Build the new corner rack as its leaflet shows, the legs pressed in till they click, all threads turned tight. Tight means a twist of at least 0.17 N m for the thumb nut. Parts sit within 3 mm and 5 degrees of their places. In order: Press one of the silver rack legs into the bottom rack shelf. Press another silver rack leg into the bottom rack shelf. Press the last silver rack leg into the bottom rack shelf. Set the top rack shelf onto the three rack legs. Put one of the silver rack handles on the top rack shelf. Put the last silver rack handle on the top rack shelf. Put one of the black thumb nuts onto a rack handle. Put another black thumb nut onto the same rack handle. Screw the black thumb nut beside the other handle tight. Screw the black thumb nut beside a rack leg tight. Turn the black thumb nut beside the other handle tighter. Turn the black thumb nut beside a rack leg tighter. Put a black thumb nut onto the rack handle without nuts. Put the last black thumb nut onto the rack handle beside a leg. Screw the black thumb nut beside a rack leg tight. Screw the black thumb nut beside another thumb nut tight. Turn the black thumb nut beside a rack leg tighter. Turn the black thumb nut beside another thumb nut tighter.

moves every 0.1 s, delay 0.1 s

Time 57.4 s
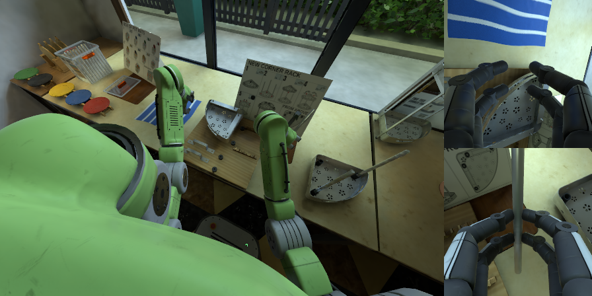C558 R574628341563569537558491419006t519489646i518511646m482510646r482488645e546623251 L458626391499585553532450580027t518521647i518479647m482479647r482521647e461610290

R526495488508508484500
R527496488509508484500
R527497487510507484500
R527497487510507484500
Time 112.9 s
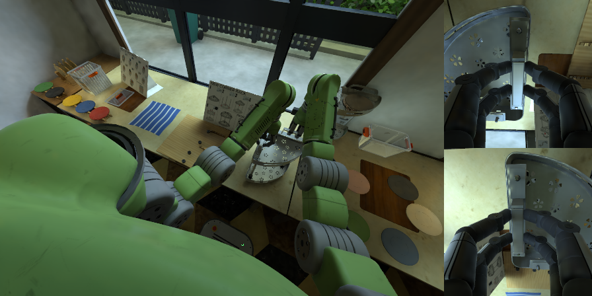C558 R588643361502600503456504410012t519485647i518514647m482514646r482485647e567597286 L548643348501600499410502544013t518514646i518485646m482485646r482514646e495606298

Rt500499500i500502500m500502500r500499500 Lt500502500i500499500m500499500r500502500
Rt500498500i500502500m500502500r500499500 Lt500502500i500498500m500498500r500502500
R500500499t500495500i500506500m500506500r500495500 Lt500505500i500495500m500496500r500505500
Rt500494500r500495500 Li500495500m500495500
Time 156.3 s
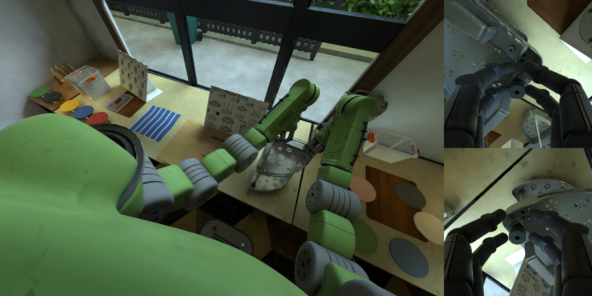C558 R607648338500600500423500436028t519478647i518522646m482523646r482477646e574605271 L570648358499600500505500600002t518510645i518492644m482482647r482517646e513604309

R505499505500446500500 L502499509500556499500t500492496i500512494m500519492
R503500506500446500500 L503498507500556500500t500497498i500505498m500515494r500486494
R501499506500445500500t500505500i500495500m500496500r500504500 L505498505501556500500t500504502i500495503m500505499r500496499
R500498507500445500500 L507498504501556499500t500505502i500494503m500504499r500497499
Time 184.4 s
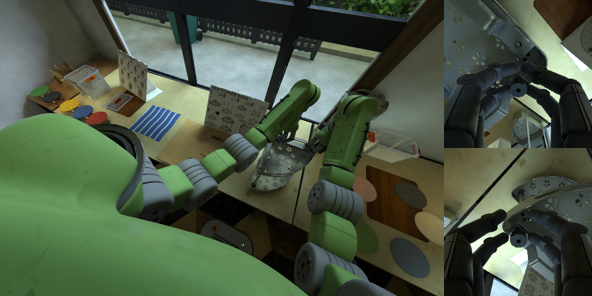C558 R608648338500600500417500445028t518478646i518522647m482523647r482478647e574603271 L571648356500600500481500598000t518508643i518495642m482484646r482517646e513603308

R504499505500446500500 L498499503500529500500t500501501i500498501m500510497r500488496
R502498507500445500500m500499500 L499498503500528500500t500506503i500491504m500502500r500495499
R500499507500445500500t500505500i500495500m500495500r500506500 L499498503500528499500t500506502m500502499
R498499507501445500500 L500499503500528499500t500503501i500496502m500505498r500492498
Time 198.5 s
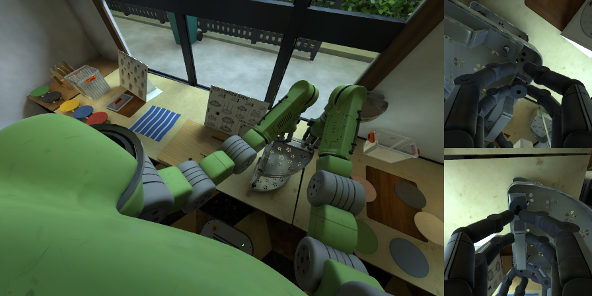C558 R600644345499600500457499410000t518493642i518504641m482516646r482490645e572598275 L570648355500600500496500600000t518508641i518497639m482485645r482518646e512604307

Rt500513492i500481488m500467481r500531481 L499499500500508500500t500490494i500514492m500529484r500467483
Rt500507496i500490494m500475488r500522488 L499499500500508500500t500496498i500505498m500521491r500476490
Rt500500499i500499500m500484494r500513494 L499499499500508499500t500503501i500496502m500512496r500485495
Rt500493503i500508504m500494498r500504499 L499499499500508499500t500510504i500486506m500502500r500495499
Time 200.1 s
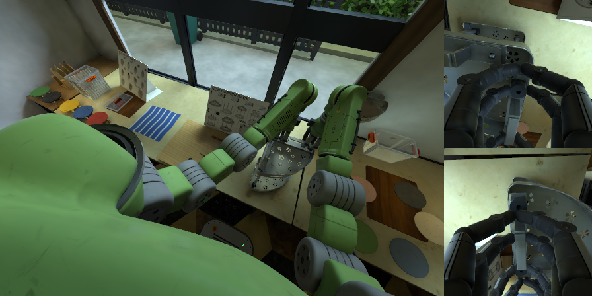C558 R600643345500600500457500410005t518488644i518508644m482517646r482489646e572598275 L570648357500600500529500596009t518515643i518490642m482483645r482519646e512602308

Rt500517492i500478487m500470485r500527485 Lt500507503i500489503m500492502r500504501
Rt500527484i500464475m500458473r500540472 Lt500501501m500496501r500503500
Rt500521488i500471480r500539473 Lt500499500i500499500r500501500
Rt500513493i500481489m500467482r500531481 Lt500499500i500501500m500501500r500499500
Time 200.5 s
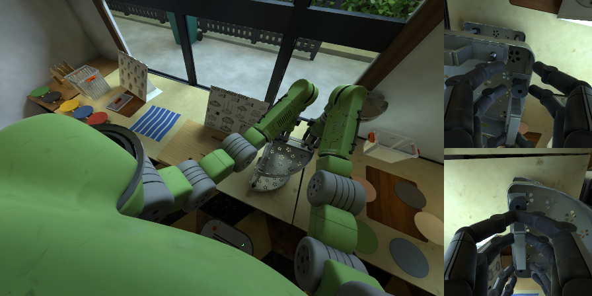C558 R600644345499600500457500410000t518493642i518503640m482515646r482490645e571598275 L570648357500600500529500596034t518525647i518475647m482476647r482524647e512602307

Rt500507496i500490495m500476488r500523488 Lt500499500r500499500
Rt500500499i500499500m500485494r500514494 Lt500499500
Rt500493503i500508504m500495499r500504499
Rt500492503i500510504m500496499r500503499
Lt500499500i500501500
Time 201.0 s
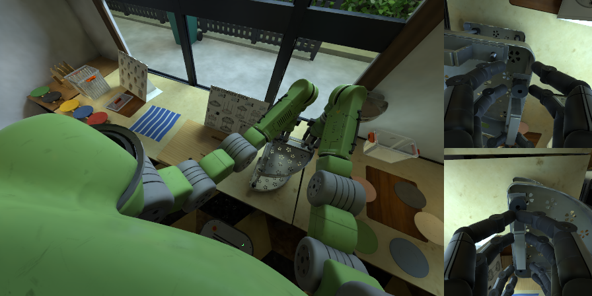C558 R600643345500600500457500410005t518488644i518509644m482516647r482488646e572598275 L570648357500600500529500596032t518524647i518476647m482477647r482523647e512602308

Rt500509496i500489494m500480491r500519491
Rt500522488i500471482m500466480r500533479 L499499499500499500500
Rt500527484i500465475m500459473r500540472 L499499499500495500500
Rt500518489i500475483m500462476r500537475 L498499499500491500500
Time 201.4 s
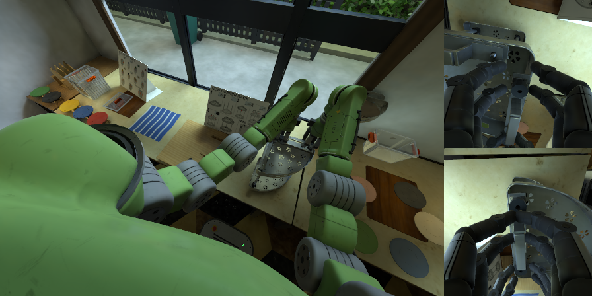C558 R600644345499600500457499410000t518493641i518503640m482515646r482489645e572598275 L570648357500600500526500597030t518523647i518477647m482477647r482523647e512602308

Rt500511494i500484491m500470484r500529484 L498499499501488500500
Rt500504498i500493497m500479490r500520490 L498500499501488500500t500498500i500502500m500503500r500497500
Rt500498501i500502502m500488496r500511496 Lt500492500i500508500m500508500r500492500
Rt500492503i500510505m500497499r500503499 L498499500t500495499i500504499m500504499r500496499
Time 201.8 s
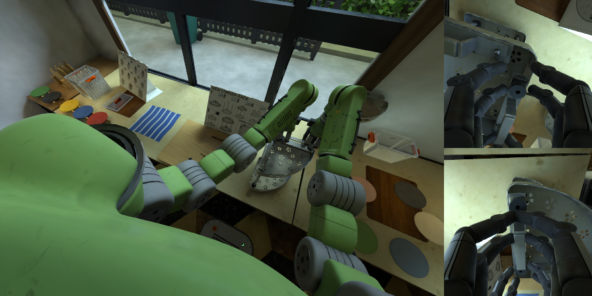C558 R600644345500600500457500410000t518492642i518504641m482515646r482489646e572598275 L570648357500600501512499599026t518521647i518479647m482480647r482521647e512603307

Rr500503499 Lt500489496i500517494m500517494r500483494
Rt500499501i500502501m500491497r500509497 L499499499500499500500t500480490i500529485m500531484r500470484
Rt500514494i500481490m500474488r500525487 Lt500473485i500538476m500542474r500459475
Rt500526486i500466477m500461476r500538475 L499499499500501499500t500481489i500527483
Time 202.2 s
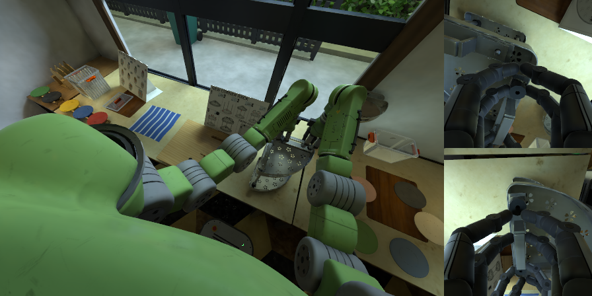C558 R600644345500600500457500410001t518490643i518507643m482515646r482488646e572598275 L570648357500600501511500599000t518507642i518497640m482483646r482517645e512603308

Rt500524486i500468478m500460474r500540473 L499499499500501499500t500488494i500516491m500534481r500467482
Rt500516491i500479486m500466480r500533479 L498499499500499500500t500495498i500507497m500526488r500475489
Rt500508495i500487493m500474487r500525486 Lt500502500i500498501m500517493r500484494
Rt500502499i500496499m500483493r500516493 L499499499500501500500t500508503i500489505m500507498r500494499
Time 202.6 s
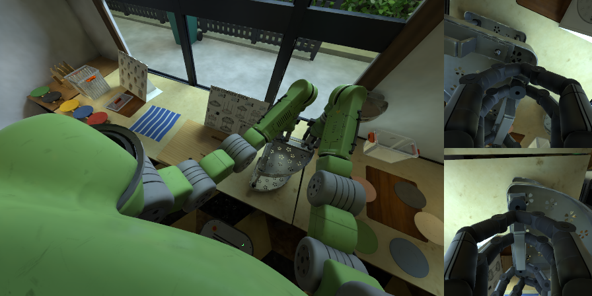C558 R600644345499600500457500410000t518493642i518503641m482515646r482489645e572598275 L570648357500600500511500599000t518509642i518497640m482483646r482517646e512603308

Rt500495502i500506503m500493498r500507498 L499499499500501500500t500510503i500486505m500503499r500497499
Rt500493503i500510504m500497499r500503499 Lt500505502i500492503m500508498r500493498
Rt500494502 L499499499500502500500t500492496i500511494m500522490r500479491
Rt500506497i500492496m500483492r500518492 L499499500500505500500t500479490i500529484m500535481r500465481
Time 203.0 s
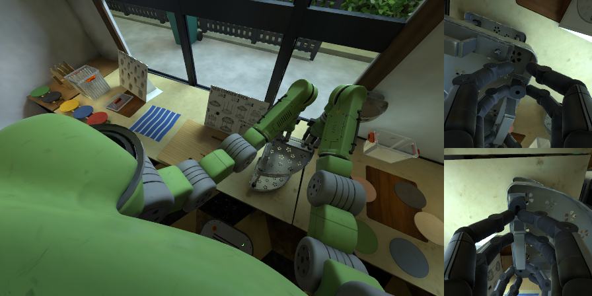C558 R600643345500600500457500410008t518487645i518511644m482516646r482487646e572598275 L570648357500600500513500599010t518514644i518488643m482483646r482518646e512603308

Rt500520489i500473484m500467482r500533481 L499499500500507500500t500476487i500532479m500541474r500460475
Rt500527484i500465475m500459473r500540472 L499498500500507499500t500485492i500520488m500538477r500462478
Rt500519489i500475482m500462476r500537475 L499498500500507499500t500492496i500511494m500530484r500471485
Rt500511494i500483490m500470484r500529483 L499499500500507500500t500499499i500502500m500521491r500479491
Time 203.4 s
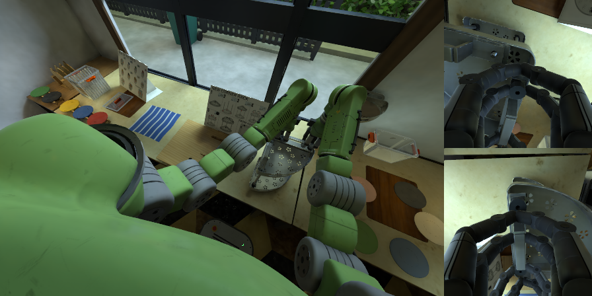C558 R600644345499600500457500410000t518494642i518503640m482515646r482489645e571598275 L570648358500600500523500597000t518508642i518498639m482483646r482517646e512603308

Rt500505498i500492497m500479491r500521490 L499499500500508500500t500506502i500493503m500512496r500489496
Rt500498501i500502502m500488496r500511496 L499499499500508500500t500512504i500485506m500503499r500498500
Rt500492503i500510504m500497499r500503499 L499498500500508500500t500510503r500497499
L499499500501508500500t500497499i500502499m500516494r500484494
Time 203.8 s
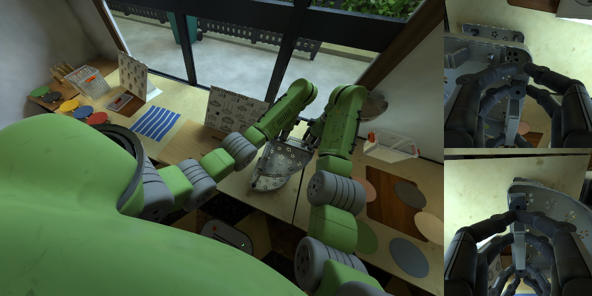C558 R600644345500600500457500410000t518490643i518506643m482515646r482488646e572598275 L570648358500600500534500594016t518518645i518486645m482482646r482519646e512602308

Rt500499500i500502500m500491496r500509496 L499499500501507500500t500481491i500524487m500531484r500469484
Rt500514493i500481490m500474488r500525487 L499499500500507500500t500473485i500535477m500541474r500459474
Rt500526486i500466478m500461476r500538475 L499499500500508500500t500481489i500526482
Rt500523487i500468479m500460474r500540473 L499499500500508500500t500490495i500515492m500534481r500466482
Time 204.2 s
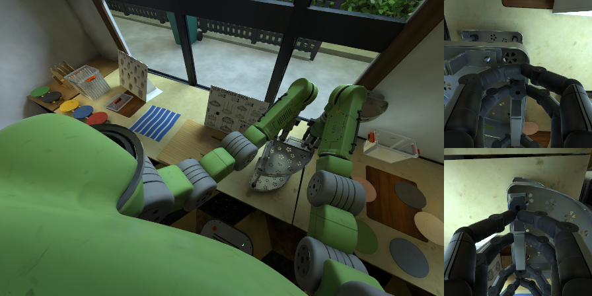C558 R600644345499600500457500410000t518493642i518503641m482514646r482489646e571598275 L570648359500600500544500590000t518507640i518498639m482484645r482517645e513601308

Rt500515492i500479487m500466481r500534480 L499498499500505499500t500496499i500506498m500526488r500474489
Rt500508496i500487494m500475488r500525487 L499498499500503499500t500501500i500500501m500520492r500480492
Rt500502499i500497499m500484494r500516493 L498499499500501500500t500504501i500496502m500515494r500485494
Rt500495502i500506503m500493498r500507498 Lt500511503i500486505m500504498r500495498
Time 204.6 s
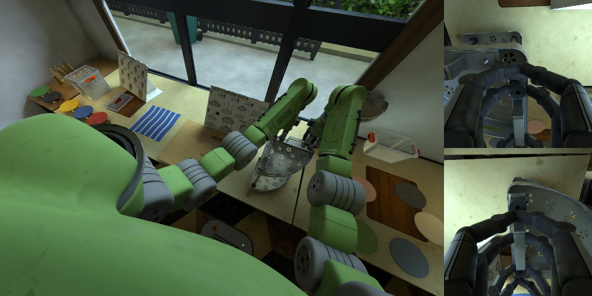C558 R600644345500600500457500410000t518492643i518504642m482515646r482489646e572598275 L570648359500600500548500588000t518510642i518496640m482483646r482518646e513601309

Rt500493502i500509504m500497499r500503499 Lt500515504i500479506m500495500r500504500
Lt500513504i500481505m500494501r500505501
Rt500506497i500492496m500482493r500517492 Li500489503m500494501r500505501
Rt500520490i500473483m500467482r500532481 Lt500502501i500496501
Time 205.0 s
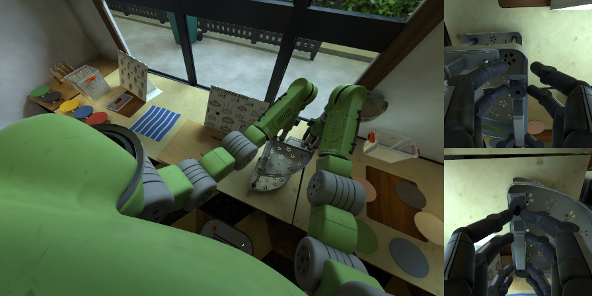C558 R600644345499600500457500410006t518487644i518510644m482515646r482488646e572598275 L570648359500600500548500588033t518525646i518476646m482478647r482522647e513601309

Rt500526485i500465475m500459473r500540472 Lm500499500r500501500
Rt500519489i500475482m500463476r500538475 Lt500499500i500501500
Rt500511494i500483490m500471484r500530483 L499499498
Rt500505498i500492496m500479491r500521490 L499500498t500499500
Rt500498501i500501501m500489496r500512495
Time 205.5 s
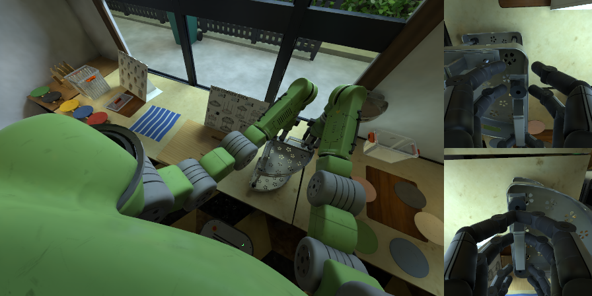C558 R600644345500600500457500410000t518493642i518504641m482514646r482488646e572598275 L570648359500600500548500588032t518524646i518476647m482477647r482523647e512601308

Rt500492503i500510504m500498499r500503499 Lt500499500i500501500
Rm500497499
Rt500499500i500502501m500491497r500509497 L499499499500499500500
Rt500514493i500481490m500475488r500526487
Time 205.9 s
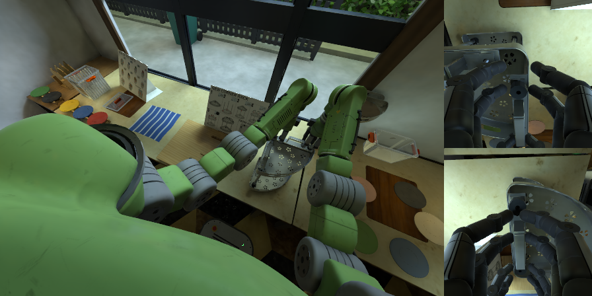C558 R600644345500600500457500410009t518486645i518511644m482516646r482487646e572598275 L570648359500600500548500588030t518523646i518477647m482477647r482523647e513601309

Rt500526486i500466478m500461476r500539475
Rt500523487i500468478m500460474r500540473
Rt500515491i500478486m500466480r500534479
Rt500508495i500487493m500474487r500525486
Rt500501499i500496499m500484493r500516493
Rt500495502i500506503m500493498r500507498 L498499498500495500500
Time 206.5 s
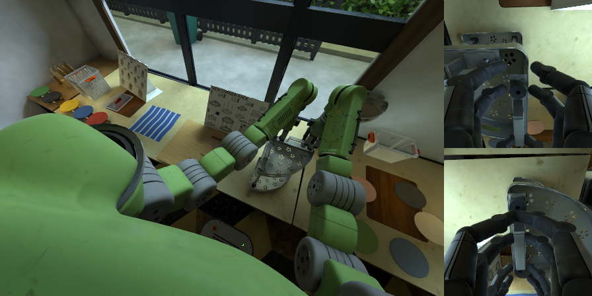C558 R600644345500600500457500410000t518493642i518504641m482515646r482489646e571598275 L570648359500600500548500588030t518523646i518477647m482477647r482523647e513601309

Rt500493503i500509504m500497499r500503499 L498498498500489500500
L498498497500486500500
Rt500505498i500493497m500484494r500516493 L498499497500485500500t500499500i500502500m500502500r500498500
Rt500519490i500474485m500469483r500531482 L498500498500490500500t500493500i500507500m500507500r500493500
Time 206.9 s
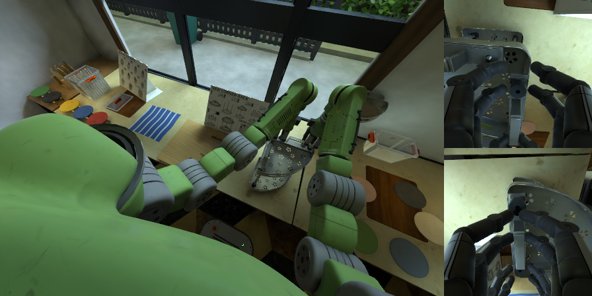C558 R600643345499600500457500410009t518486645i518511645m482516646r482487646e572598275 L570648358500600500533500595030t518523646i518477647m482477647r482523647e512602308

Rt500527484i500465475m500459473r500541472 Lt500489500i500511500m500511500r500489500
Rt500519488i500474481m500462475r500539474 Lt500494498i500510497m500510497r500490497
Rt500512493i500482489m500470483r500531482 Lt500486494i500522490m500523490r500477490
Rt500505497i500491495m500478490r500522489 Lt500479488i500532480m500537478r500464478
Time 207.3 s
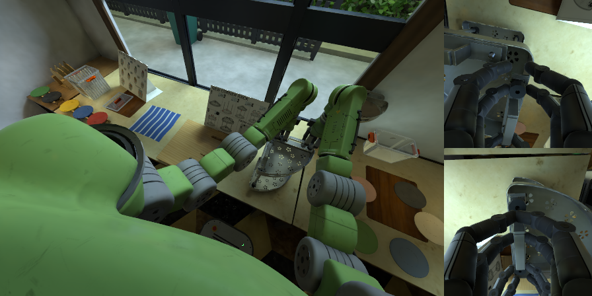C558 R600644345500600500457500410000t518493642i518503641m482514646r482489646e571598275 L570648358500600500527500596011t518514645i518487645m482482647r482518647e512602308

Rt500499500i500501500m500488495r500513494 Lt500477487i500532479m500541474r500459474
Rt500492503i500510504m500497499r500503499 Lt500484490i500522485m500539476r500461476
Rm500497499 Lt500491495i500513493m500531484r500469484
Rt500498501i500503502m500493497r500507497 Lt500498498i500504498m500522490r500478490
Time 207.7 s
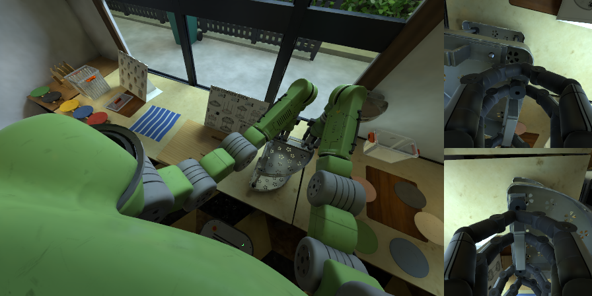C558 R600643345500600500457500410003t518489643i518508643m482516646r482488646e572598275 L570648358500600500527500596000t518508642i518498640m482483646r482516646e512602308

Rt500513494i500483491m500476489r500524488 Lt500505501i500495502m500513495r500488495
Rt500525486i500467478m500463477r500537476 Lt500511503i500485505m500503499r500497499
Rt500524486i500468477m500460474r500540473 Li500486505
Rt500516492i500478486m500466480r500534479 L499498499500502500500t500499500i500499500m500514495r500486495
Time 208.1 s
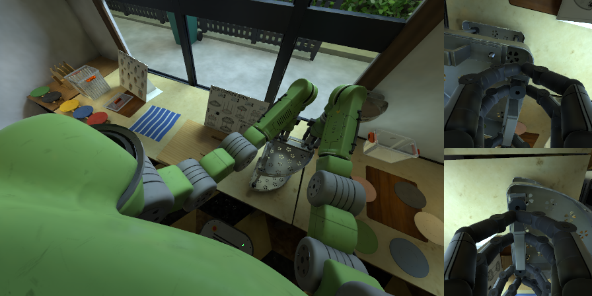C558 R600644345499600500457500410000t518493641i518503641m482514645r482489645e571598275 L570648358500600500527500596009t518515644i518490643m482482646r482518646e512602308

Rt500509496i500486493m500474487r500526486 L499499499500505500500t500484493i500521489m500529486r500471486
Rt500502499i500495498m500483493r500517492 L499499500500506499500t500473485i500535477m500541474r500459474
Rt500495502i500505503m500492498r500508498 L499499500500507499500t500479489i500528482
Rt500492502i500509504m500497499r500503499 L499498500500508500500t500488494i500516491m500535480r500465480
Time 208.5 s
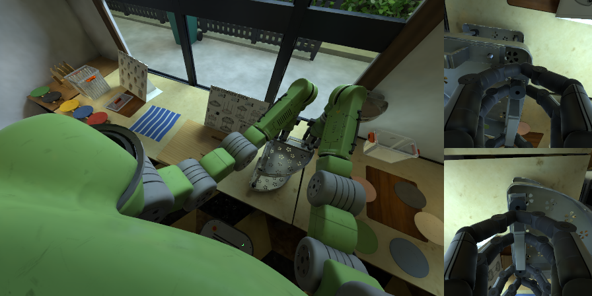C558 R600644345500600500457500410000t518492642i518504641m482515646r482489646e571598275 L570648358500600500534500594000t518508641i518498639m482483646r482516645e512602308

L499498500500508500500t500495498i500507497m500527487r500474487
Rt500505498i500493497m500484494r500516493 L499499500500507500500t500502500i500498501m500517493r500483493
Rt500519491i500474485m500469483r500531482 L499499500500507500500t500509503i500489505m500508498r500493498
Rt500527485i500465475m500459474r500540472 L499499500500508500500t500511504i500485506m500503499r500497499
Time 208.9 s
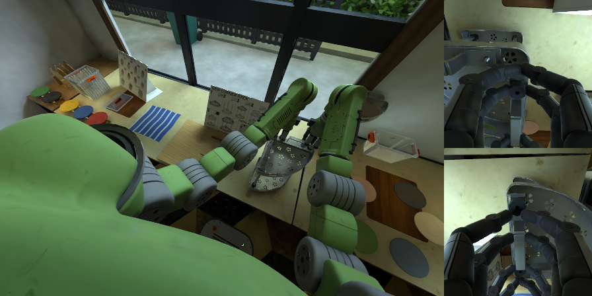C558 R600644345499600500457500410001t518490643i518507643m482515646r482488646e572598275 L570648359500600500544500590000t518510642i518496640m482483646r482517646e513601309

Rt500520488i500474481m500462475r500538474 L499498500500508500500t500506503i500491504m500507498r500493498
Rt500512493i500482489m500469483r500530482 L499499500500508500500t500490496i500513494m500524490r500476490
Rt500505497i500491495m500478490r500522489 L499499499500508499500t500476488i500532481m500538478r500462478
Rt500499500i500501500m500488495r500513495 L499499499500508499500t500476486i500533478m500541474r500459474
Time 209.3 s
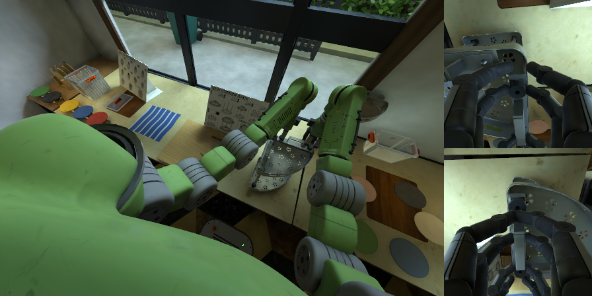C558 R600644345499600500457500410000t518493642i518503641m482514645r482489645e571598275 L570648359500600500554500584002t518511643i518493642m482483646r482517646e513600309

Rt500492503i500510504m500497499r500503499 L499498500500507500500t500485491i500520486m500539476r500461476
Rm500497499 L499498500501505500500t500492496i500511494m500531484r500469484
Rt500497501i500503502m500493498r500507497 L498499500501503500500t500497499i500505498m500524489r500475489
Rt500513494i500483491m500476489r500524488 Lt500501500i500500501m500519492r500480492
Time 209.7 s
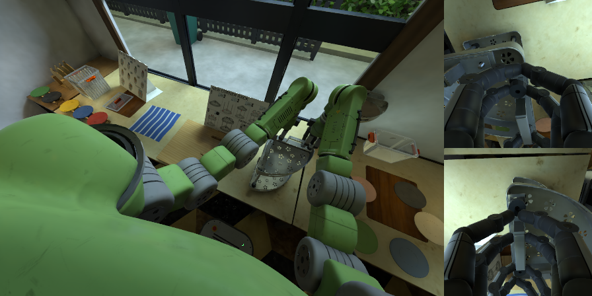C558 R599643345499600500457500410009t518486644i518511644m482516646r482487646e571598275 L571648359500600500561500579000t518508641i518498639m482484646r482517645e513600309

Rt500525486i500467478m500463477r500537476 L498499499500500500500t500509502i500488504m500507497r500493497
Rt500525486i500467477m500460474r500540472 Lt500516504i500478506m500496500r500503500
Rt500516491i500478486m500466480r500535478 Lt500515505i500478507m500494501r500506501
Rt500509496i500487493m500474487r500527486 Lt500509503i500486504m500493501r500506501
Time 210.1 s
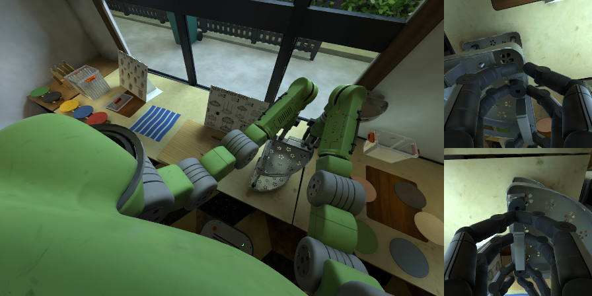C558 R600644345499600500457500410000t518494642i518503640m482514645r482489645e571598275 L571648359500600500561500579020t518520644i518484644m482481646r482519646e513600309

Rt500502499i500495498m500483493r500518492
Rt500495502i500505503m500493498r500508498 Lt500499500i500499500m500498500r500501500
Rt500492502i500509504m500498499r500504499 Lt500499500
Rt500494502m500497499 Li500501500m500501500
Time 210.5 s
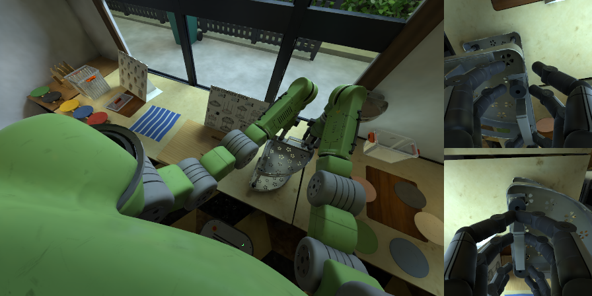C558 R600644345500600500457500410000t518490643i518505642m482515646r482488646e572598275 L571648359500600500561500579034t518525646i518475647m482476647r482524647e513600309

Rt500504499i500495498m500486495r500515494
Rt500518491i500476486m500470484r500530483 Lt500499500
Rt500527485i500464475m500459474r500541472 Li500501500
Rt500521487i500472479m500460474r500540472 L498498499500494500500t500499500i500501500
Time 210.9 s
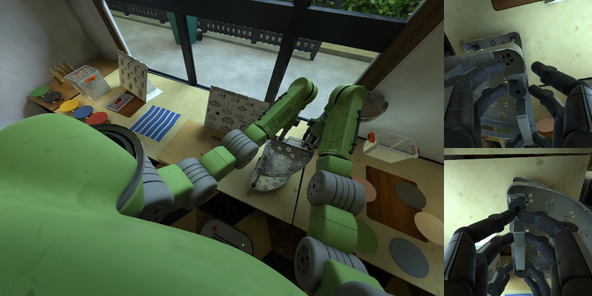C558 R600644345499600500457500410000t518493642i518503641m482514646r482488646e571598275 L571648359500600500561500579032t518524646i518476647m482477647r482523647e513600309

Rt500514492i500481488m500468482r500532480 L497498498500486500500
Rt500507496i500490494m500477488r500524487 L497499497500481500500
Rt500500499i500499500m500486495r500515494 L496500496500480500500i500501500m500501500
Rt500493503i500508504m500496499r500505499 L497500496500486500500t500494500i500506500m500506500r500494500
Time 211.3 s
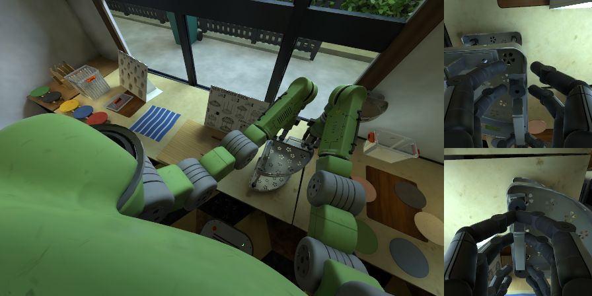C558 R600644345500600500457500410000t518493642i518504641m482514646r482488646e571598275 L570648359500600500543500590031t518523646i518477647m482477647r482523647e512601309

Rt500492503i500510504m500497499r500504499 Lt500489500i500511500m500511500r500489500
Ri500508503 L499499499t500496499i500507498m500507498r500493498
Rt500510495i500487493m500479490r500521489 L499499499500500500500t500487494i500521491m500521491r500479491
Rt500523488i500470481m500465480r500535478 Lt500480488i500531481m500534480r500466480
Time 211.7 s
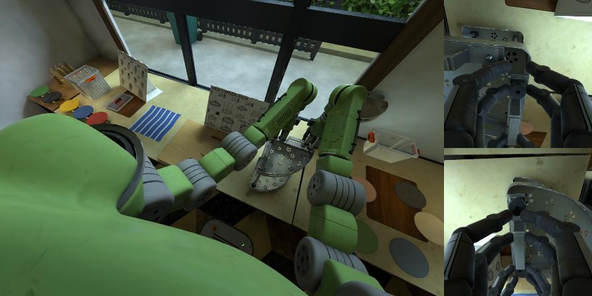C558 R600643345500600500457500410011t518485645i518512645m482516646r482487647e572598275 L570648358500600500535500594014t518516646i518485646m482482647r482518647e512602309

Rt500527485i500465476m500460474r500540472 Lt500475486i500534478m500541474r500459475
Rt500517491i500477485m500464479r500536477 Lt500482490i500524484
Rt500510495i500485492m500472486r500528485 L498498499t500490495i500515492m500532483r500468483
Rt500503498i500494498m500481492r500519491 Lt500497498i500506497m500524489r500477490
Rt500496501i500503502m500491497r500510496 Lt500503501i500497502m500515495r500486495
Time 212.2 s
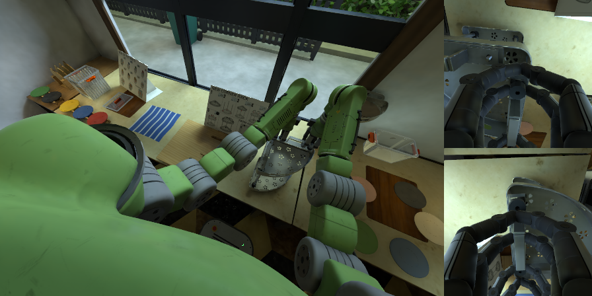C558 R600644345499600500457500410000t518493642i518504641m482514646r482489646e571598275 L570648358500600500535500594000t518508642i518497640m482483646r482517645e512602308

Rt500492503i500510504m500497499r500503499 Lt500510503i500487505m500505499r500496499
Lt500510503i500486505m500503499r500497499
Rt500502499i500498499m500488495r500513495 L499499499500501500500t500503501i500495502m500510496r500490497
Rt500517492i500478488m500472486r500529485 L499499500500504500500t500488495i500516492m500525488r500476489
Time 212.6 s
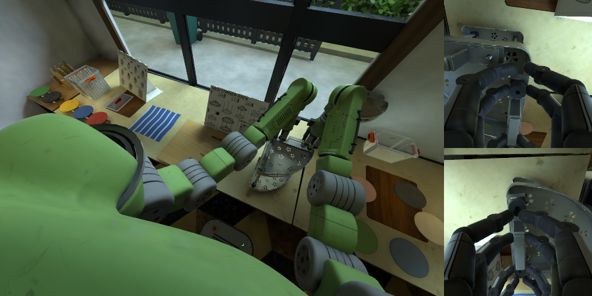C558 R600644345499600500457500410010t518486645i518512645m482516646r482487646e571598275 L570648358500600500535500594015t518517645i518486644m482482647r482518646e512602309

Rt500527484i500464475m500460474r500541472 L499499500500507500500t500476488i500532481m500538478r500462478
Rt500521487i500471479 L499499500500507500500t500477488i500531480m500541475r500460475
Rt500513492i500481488m500468482r500532480 L499499500500507500500t500487493i500518489m500537479r500464480
Rt500507497i500490495m500477489r500524488 L499498500500508500500t500494496i500509495m500528486r500472486
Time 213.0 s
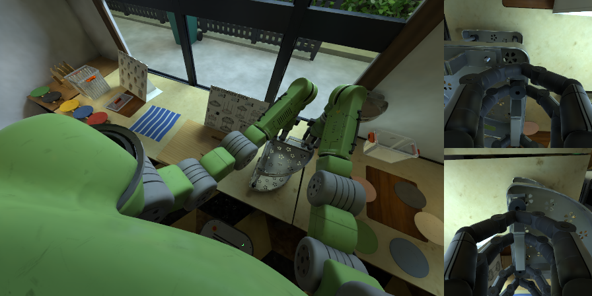C558 R600644345500600500457500410000t518493641i518503640m482514645r482489646e571598275 L570648359500600500543500590000t518508641i518498639m482483646r482517645e513601309

Rt500499500i500499500m500486495r500515494 L499498500500508500500t500500499i500500501m500519492r500481492
Rt500493503i500508504m500496499r500505498 L499499499500508499500t500507502i500491504m500510497r500491497
Rt500492503i500510504m500497499r500503499 L499499499500508499500t500511504i500485506m500503499r500497499
Rt500494502 L499498500500508500500r500497499
